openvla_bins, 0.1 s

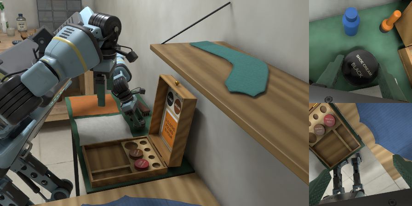R -151 -28 941, -6 89 45, -7 44 -89, 110. L -73 90 1495, 45 83 32, -17 43 -89, 58. Base. Camera 799, 6 -89 -44

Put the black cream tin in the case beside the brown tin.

128 128 128 128 128 128 255 127 124 117 127 137 132 123 128 128 128
